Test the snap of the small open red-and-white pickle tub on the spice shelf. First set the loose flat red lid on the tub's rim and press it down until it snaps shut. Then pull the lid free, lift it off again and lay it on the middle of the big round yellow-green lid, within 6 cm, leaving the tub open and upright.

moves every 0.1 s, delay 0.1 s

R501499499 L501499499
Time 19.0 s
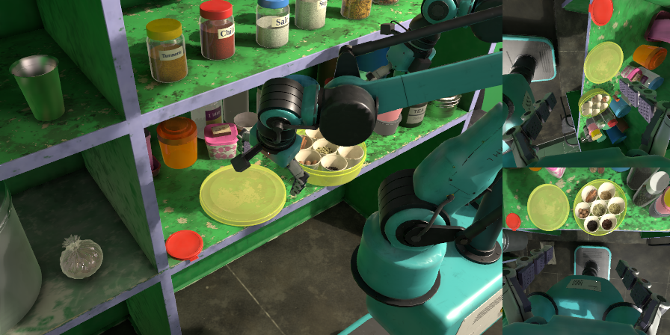C540 R572649487473595515589519541116e682573427 L506658435496591542422470556116e609570392

R501500499 L500500499
R501504499e500506500 L501504500e500506500
R500511500e500512500 L500511500e500512500
R500518500e500520500 L501518500e501520500
R500524500e500524500 L500524499e500524500
R501529499e500526500 L501529499e498525500
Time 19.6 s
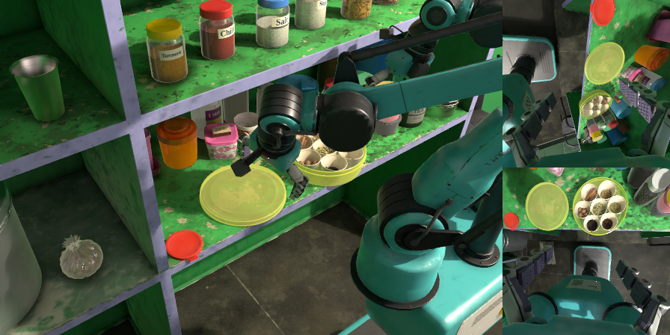C540 R572654487473595515589519541116e682579427 L506663435496591542422470556116e609575392

R501530499e500526500 L500529499e498525500
R501529499e500526500 L501528500e498525500
R500526500e500525500 L500526500e499525500
R500524500e500526500 L501524500e500526500
R500523500e500526500 L500524499e500526500
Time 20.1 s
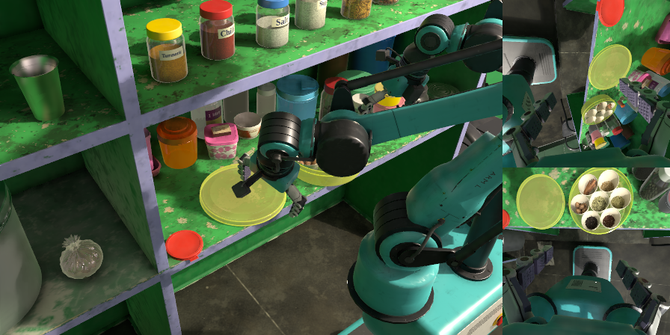C540 R572667487473595515589519541116e681590428 L506676435496591542422470556116e608586392

R501524499e501527500 L501524499e500526500
R501525499e500526500 L500525499e499526500
R501526499e500526500 L501525500e500526500
R501525500e500526500 L500525500e499526500
R500524500e500526500 L501525500e500526500
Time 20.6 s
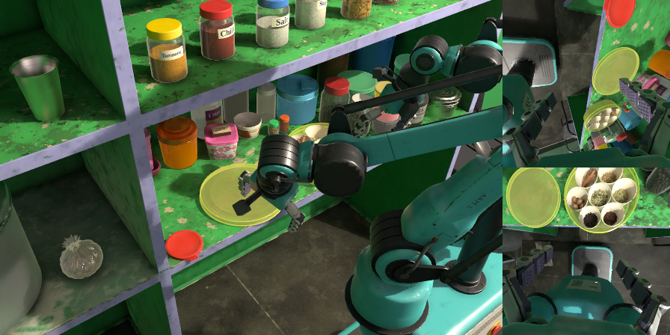C540 R572678487473595515589519541116e681601427 L506687435496591542422470556116e608598392

R500523500e500526500 L500524499e500526500
R500524499e500526500 L501524499e501526500
R501525499e500526500 L500524499e500526500
R501524499e501526500 L501524500e500526500
R501524500e500526500 L500523500e500526500
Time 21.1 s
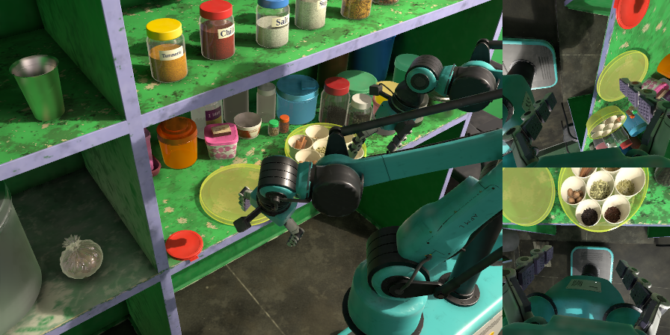C540 R572689487473595515589519541116e682613427 L506698435496591542422470556116e608609392

R500520500e501526500 L501521500e502527499
R500516500e501524499 L500516499e503525500
R501509499e501516499 L501509499e503517500
hold
R501500499 L501500500
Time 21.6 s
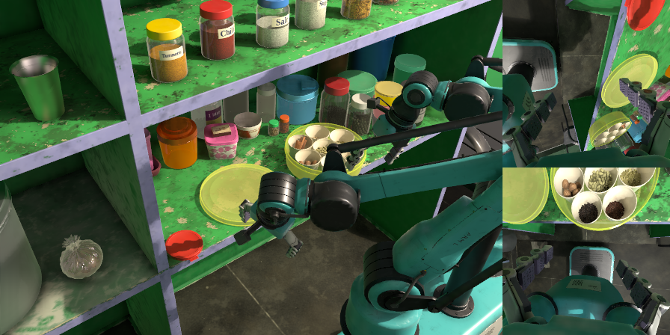C540 R572697487473595515589519541116e682621427 L506706435496591542422470556116e609618392

hold
hold
hold
R497499499498506502500 L497498501500501501500
R493500497495514503494 L493495503500503502500
R487500495491526506500 L488492505500506503500
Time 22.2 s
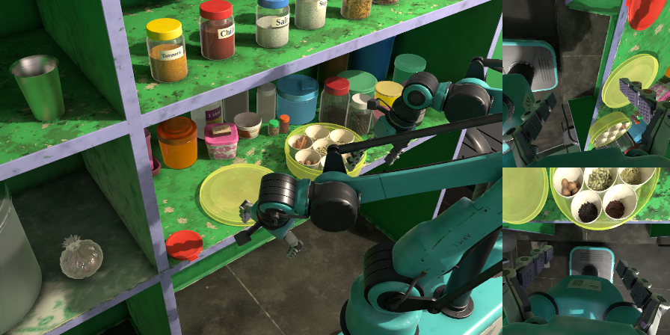C540 R571697487472595515590520538116e681621428 L506706435495591542423470556116e608618392

R482500493487536507500 L483490507500508504500
R479500492484543509500 L481489508500509505500
R477500491483545509500 L480488509501510506500
R475501490482545510500 L480488509501510506500
R474501489482545510500 L481488509501510506500
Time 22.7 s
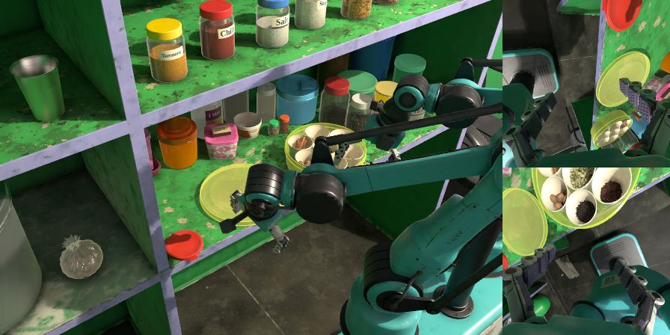C540 R563697484469594512592533479110e677617433 L498702439495590543433465565116e600614392

R472501489481546510500 L481488509500510506500
R471501489480546509500 L482488508500510506500
R470502488480545509500 L483489507500510506500
R469503488479544509500 L484490507500509505500
R468503487479544509500 L485490507500509505500
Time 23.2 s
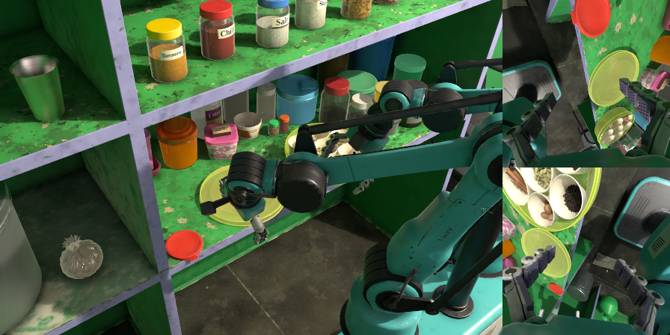C540 R550699479463592509550528418110e669613440 L490697443494590544447460575116e593611393

R467503487478544509500 L485490507500509506500
R466503486477544508500 L486490506500510506500
R465503486476543508500 L487490506500510506500
R464503486475543508500 L488490506500510506500
R463504486474542508500 L488491506500510506500
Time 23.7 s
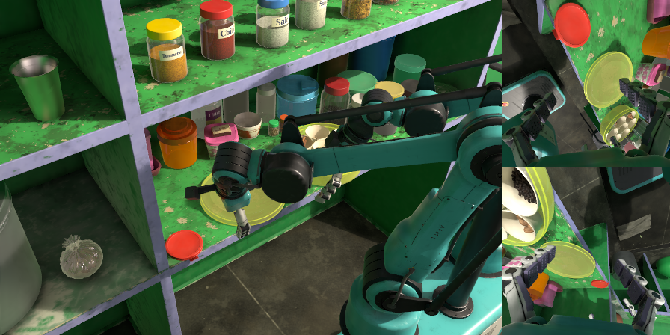C540 R535701474456590505485498401110e658609445 L483693446493589544462456582116e587610394

R463504485474542508500 L489492506500510506500
R462505485473542508500 L489492505500509506500
R461505484472541508500 L490492505501509506500
R460505484471540508500 L491492504500509506500
R459506484471540507500 L492492504500510506500
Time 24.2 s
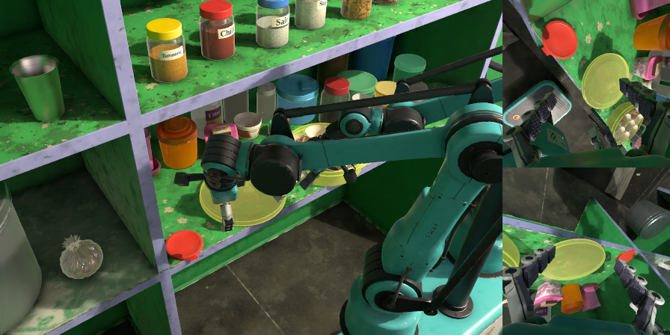C540 R518704467447585501433459438110e644607449 L478690448492589546479454586116e583609395

R457506484470539507500 L493493504500510506500
R457506484469539506500 L494493504500510506500
R456506484468538506500 L494494504500510506500
R456506483467537506500 L495494503500509507500
R455506483466536506500 L495494503500509507500
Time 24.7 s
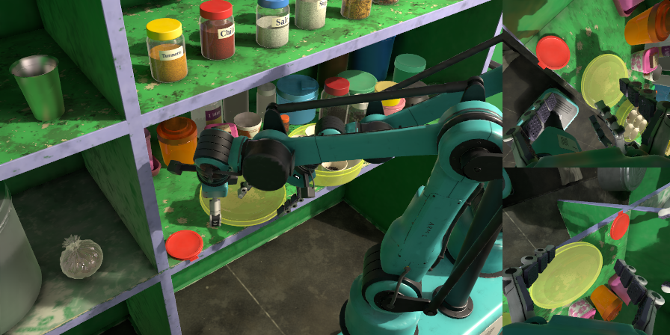C540 R498707461439579497421439508110e626609451 L474688450491588546496453588116e581608395

R454507482465536506500 L496494502500509507500
R453507482464535506500 L497494502499510506500
R452507482463534505500 L497495502499510506500
R452507482463533505500 L498496502499510506500
R452507482463532504500 L499496501500509506500
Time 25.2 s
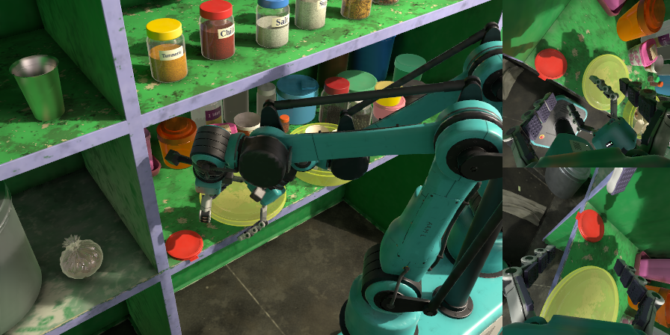C540 R477711453429570492449457575110e608614452 L472686451489588547514454588116e580608395

R454507482464530504500 L500496501500509506500
R462505485469524504500 L500496500500507505500
R472504489476517503500 L500497500500505504500
R485501494486510502500 L501498500500503502500
hold
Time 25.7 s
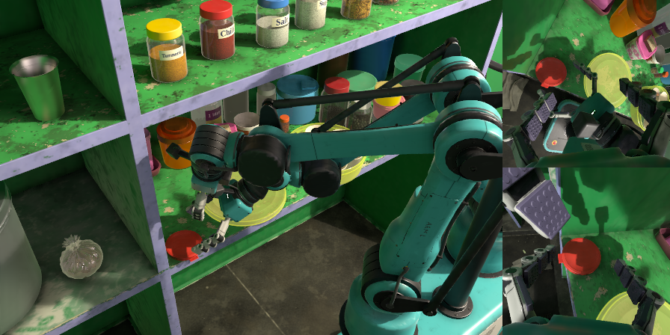C540 R459714447423562489484497599110e595620451 L471686452488587548527456586116e581608395

L502498500
hold
hold
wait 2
R502497500 L502497500
R502496500
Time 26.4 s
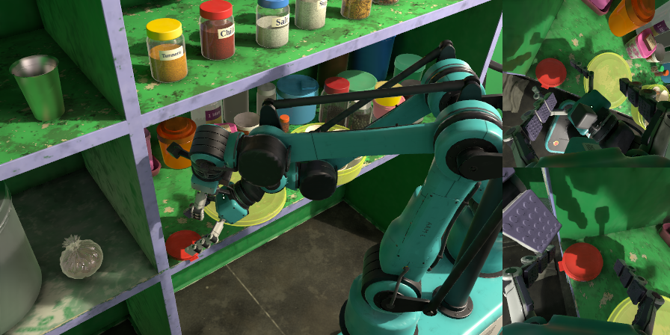C540 R459714446422562489486500599110e595620451 L471686452488587548527456586116e580608395

hold
hold
L502498499
hold
R501499500
R499502499 L500498499
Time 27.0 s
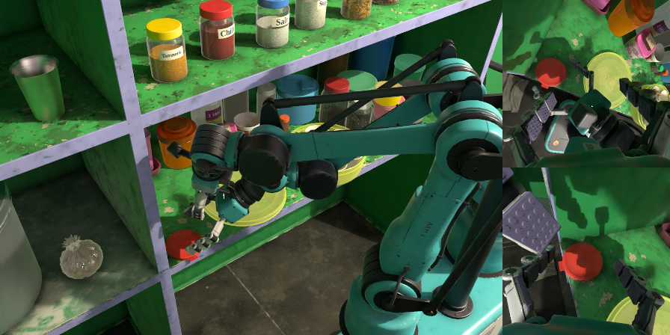C540 R459714446422562489486500599110e595620451 L472685451488587548527456586116e581608395

R496507498 L498498498
R493513498500501500500 L496498496
R491517497 L494498495
R493516498500501500500 L493498494
R496512498500501500470 L493498494
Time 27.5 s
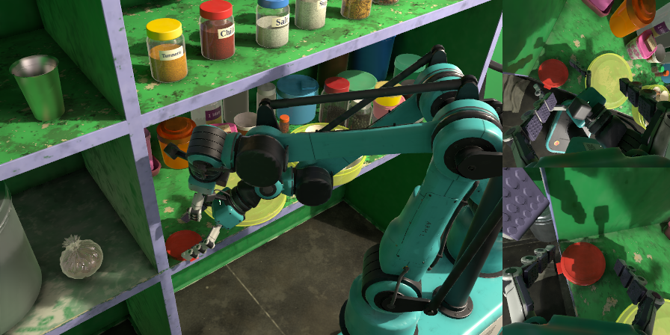C540 R456720445422562490487500599110e590623451 L469685450488587548527456586116e579608396

R499507499 L494498495
L496498496
hold
hold
hold
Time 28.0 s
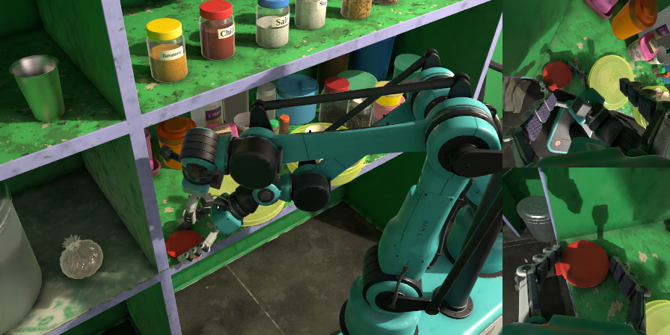C540 R455722445422562491488500599093e588624450 L467685448488587548527456586116e577608397

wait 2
R502495500
R504491501
R509485506
R516481513500501501500
R526481525500503501500
R535484535500505500500
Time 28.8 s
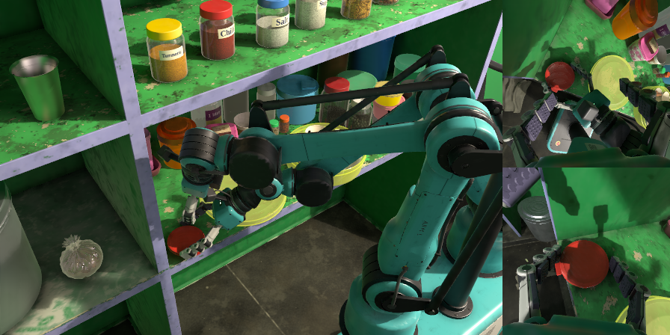C540 R458717448422562491488500599093e594620451 L467685448488587548527456586116e577608397

R540487544500506500500
R541489548500506500500
R540490551500507500500 L502500502500501501500
R539490553500508500500 L504502506500502502500
R537490554501509500500 L510506517501505503500
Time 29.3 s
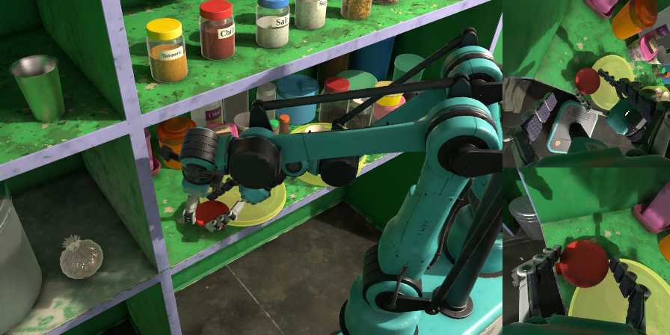C540 R475712468421561497497500600093e608614456 L467685449488587548528456585116e577608396

R535489555501510500500 L518510529502508504500
R533489556501510500500 L525513541503511505500
R531489557500511500500 L529514547503511505500
R529490559500511500500 L530513547503510505500
R527490560500512500500 L527511542502509504500
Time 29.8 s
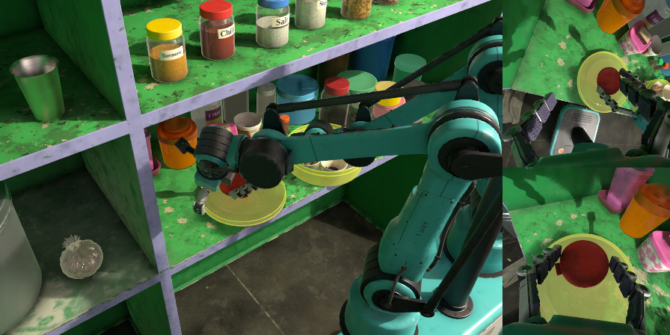C540 R490708492422561509511500599093e618611458 L476691464489585552541456580116e578608394

R525490561501513500500 L520507530502506502500
R524490561501513500500 L512503517501504501500
R522490560501514500500 L506500507
R520490558501513500500
R515491549501511500500
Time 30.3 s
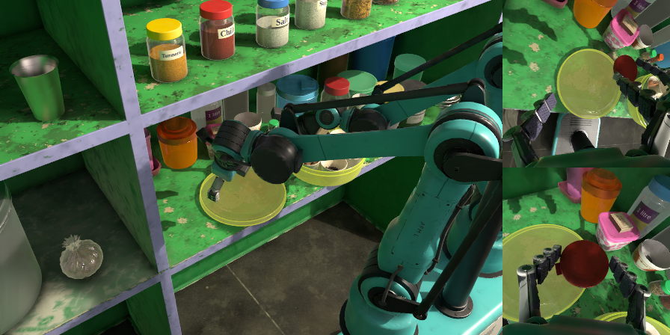C540 R500705518425561523529500596093e622610461 L482694474491583554548456576116e577608393

R511493536500509500500
R506496520
R503497509
hold
R501498500
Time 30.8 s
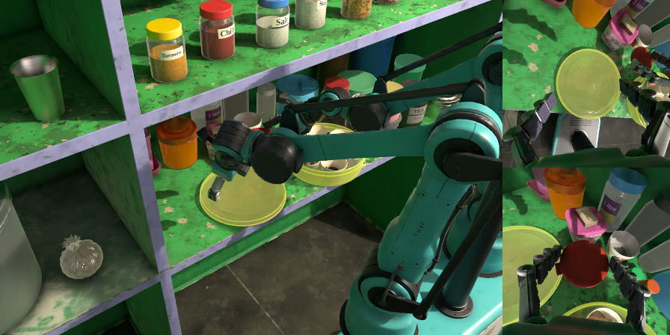C540 R503703530427562530538500592093e622610462 L482694474491583555548456576116e578608393

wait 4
R501499499
hold
hold
hold
R501498508 L504500508502502502500
R500498518 L508502518503505505466
R499498534500501500500 L515506534504508510500
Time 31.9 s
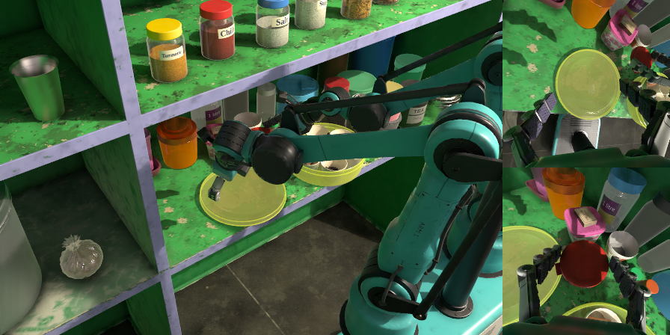C540 R503703532427562530539500592093e621610463 L483695477490582556551456574116e577608393

R497498546 L520509545505511515500
R493499553 L523511553506512518500
R488500555 L524511555507513519500
R483503550501501500500 L524511556506513520500
R480506542501502501500 L524511556505512520500
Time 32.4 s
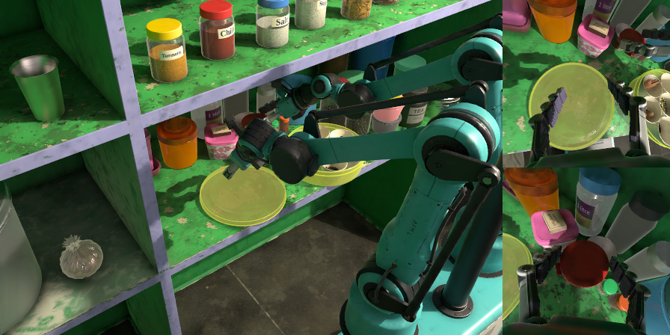C540 R499704554428562530539500592093e613615474 L492700499481574564573466560082e573608394

R482508529 L525511556504512521500
R488509516 L526511556504511521500
R494508506 L525511555503511521500
R498508501 L524510553502510521500
R500506500 L520508544501508517500
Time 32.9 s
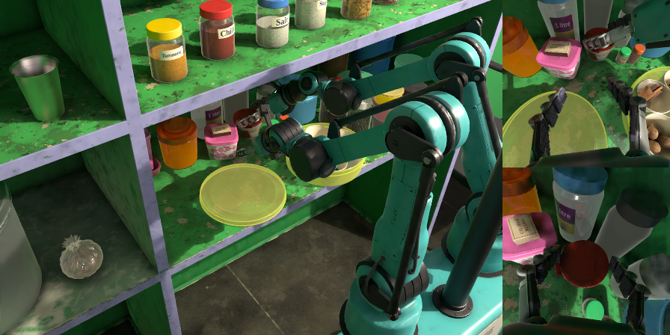C540 R494708562428561532541500591093e607620480 L502706523470563571588490546082e564608405

R501505499 L516506532501506513500
L509502518
hold
hold
L501499500
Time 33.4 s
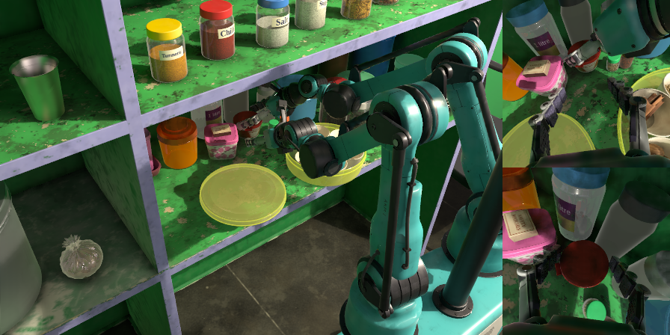C540 R494710562428561532541500591093e606620481 L506708532467559573591500541082e561609412

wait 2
R500500500
R500502500
R501505500
R501507500
R500508500500500499500
hold
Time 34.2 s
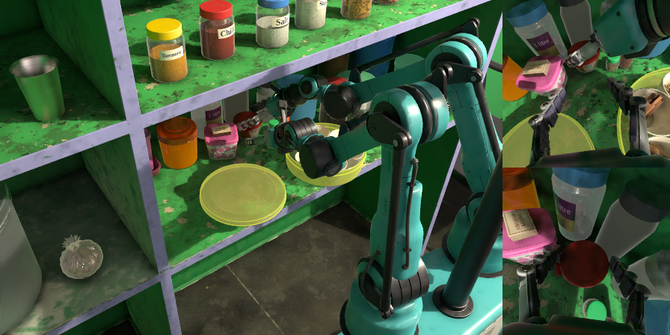C540 R494710562427560532541500591093e606621481 L506707531467559574591500541082e561609412

R500504499 L500499500
R501500499
R501495498500498499500
R502491496500496499500
R505489491500492499500
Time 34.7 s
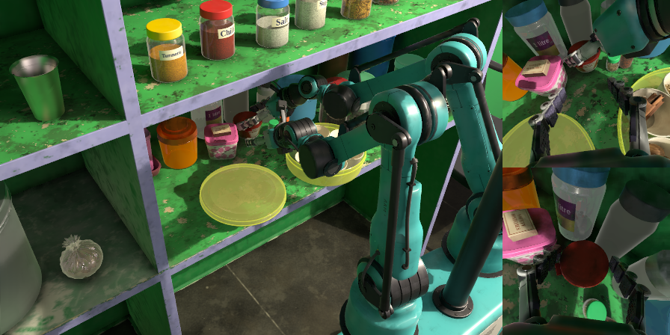C540 R494710562427561532540500592093e607620481 L506708532467559573591500541082e561609412

R508490486500487500500
R510494483500483500500
R510497482500481501500
R508498484499483501500
R507498487500487500500
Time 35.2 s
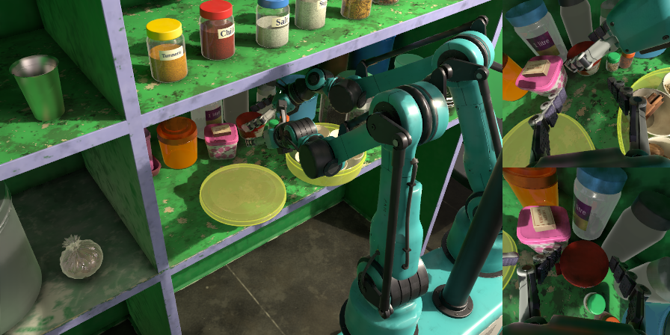C540 R497707556423562516520499598093e610619481 L506708532467559574591500541082e561609412

R504498492500492500500
R502498496500496500500
hold
hold
R501499499
